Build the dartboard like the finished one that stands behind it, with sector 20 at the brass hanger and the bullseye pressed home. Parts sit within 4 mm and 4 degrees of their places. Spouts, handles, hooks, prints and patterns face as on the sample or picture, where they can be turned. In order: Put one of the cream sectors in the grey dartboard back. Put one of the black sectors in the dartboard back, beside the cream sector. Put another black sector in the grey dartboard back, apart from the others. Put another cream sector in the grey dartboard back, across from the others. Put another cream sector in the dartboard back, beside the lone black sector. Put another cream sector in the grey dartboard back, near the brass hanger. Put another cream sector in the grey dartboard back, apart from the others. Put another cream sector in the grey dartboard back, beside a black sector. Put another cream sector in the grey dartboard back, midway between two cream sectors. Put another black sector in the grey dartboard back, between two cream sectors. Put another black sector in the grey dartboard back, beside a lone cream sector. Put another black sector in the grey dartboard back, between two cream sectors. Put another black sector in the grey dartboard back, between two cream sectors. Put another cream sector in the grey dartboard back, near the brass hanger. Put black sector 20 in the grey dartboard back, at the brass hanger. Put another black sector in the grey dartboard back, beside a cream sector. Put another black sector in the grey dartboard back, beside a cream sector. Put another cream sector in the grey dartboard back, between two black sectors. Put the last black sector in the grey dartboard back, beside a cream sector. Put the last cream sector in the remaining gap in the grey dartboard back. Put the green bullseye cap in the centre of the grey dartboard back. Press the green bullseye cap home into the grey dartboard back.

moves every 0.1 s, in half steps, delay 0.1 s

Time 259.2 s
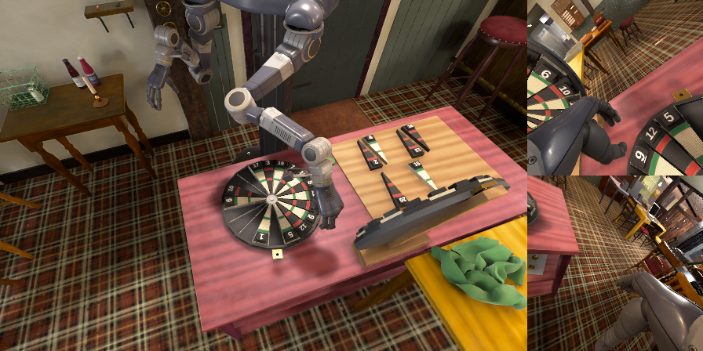C554 R398674475500600500449500414096t515488623i521606624m504606625r487607622l472604602e423686541 L548695345500600500466500594037t515479624i523428626m506427626r490460566l479461559e484643421

L598500533500504500500e551506458
L596498533500504500500
L596498533500504500500
L598500533500504500500
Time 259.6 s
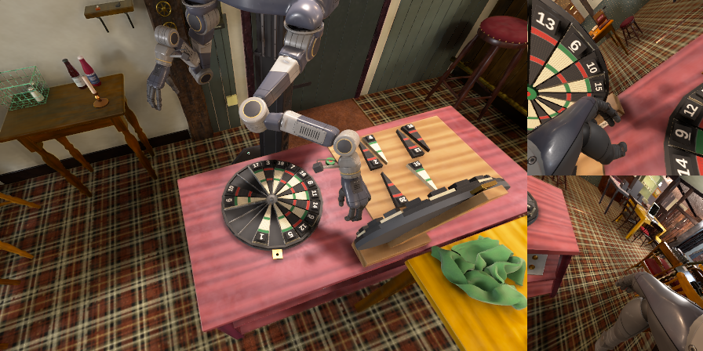C554 R398674475500600500449500414096t515488623i521606624m504606625r487607622l472604602e423686541 L570695352500600500469500595037t515479624i523428626m506427626r490460566l479461559e497645411

L598500531500504500500e574502463
L596500531500504500500e578498465
L596498531e583498470
L596498533500502500500e586500478
